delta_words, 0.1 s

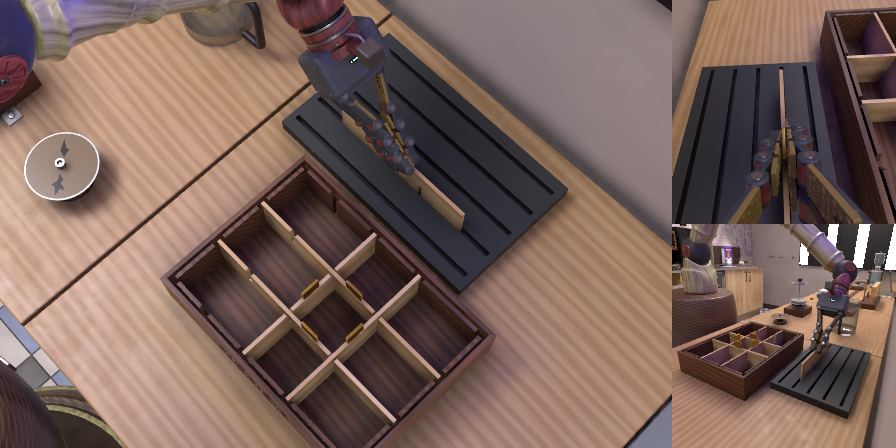R 51 1077 534, 46 73 -51, -74 0 -68, 4. Base. Camera 1148, -3 92 38, 100 3 0

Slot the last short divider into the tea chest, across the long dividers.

R up 31 tipaway 0 close 4 B500500500
